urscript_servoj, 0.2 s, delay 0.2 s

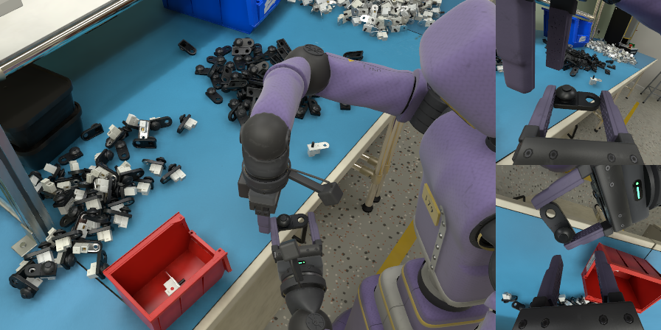R joints 111 20 -83 88 104 -103 -88, 379 -27 158, -5 0 -100, 37 93 -1, 38. L joints 47 43 -53 110 142 -40 106, 336 -29 124, -3 -100 7, -99 4 13, 52. Torso joints 256. Camera 462 413 791, -7 -65 -75, -99 12 0
servoj([1.9307, 0.3547, -1.4406, 1.5389, 1.8122, -1.7894, -1.5382]) # right
rq_move(111) # right
servoj([0.8140, 0.7486, -0.9260, 1.9193, 2.4736, -0.6929, 1.8415]) # left
rq_move(60) # left
set_torso([0.256])

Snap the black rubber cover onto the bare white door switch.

servoj([2.0310, 0.3564, -1.5536, 1.5858, 1.9750, -1.7849, -1.8300]) # right
servoj([0.8179, 0.7478, -0.9273, 1.9198, 2.4723, -0.6905, 1.8447]) # left
rq_move(96) # left
